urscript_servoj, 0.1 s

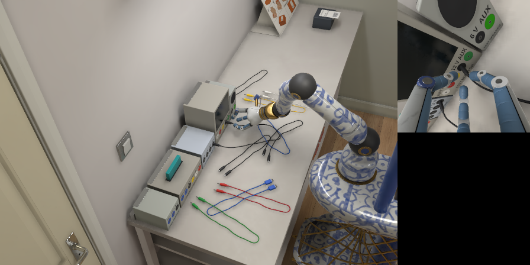R joints -14 43 -37 125 -34 -49 -143, 622 -105 894, 84 2 -55, -55 -1 -84, 25, tips 0 -21 147, 18 10 147, -18 10 147. Torso joints 513. Base. Camera 68 1230 2287, 35 -61 -71, -90 -43 -8
servoj([-0.2452, 0.7431, -0.6378, 2.1745, -0.6020, -0.8636, -2.4959])
rq_move(210)
set_thumb([0.000, -0.021, 0.147])
set_index([0.018, 0.010, 0.147])
set_middle([-0.018, 0.010, 0.147])
set_torso([0.513])
set_base([0.000, 0.000, 0.0000])

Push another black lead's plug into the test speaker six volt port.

servoj([-0.2307, 0.6371, -0.6171, 2.1313, -0.8324, -0.6412, -2.3326])
rq_move(209)
set_thumb([0.000, -0.021, 0.146])
set_index([0.019, 0.011, 0.147])
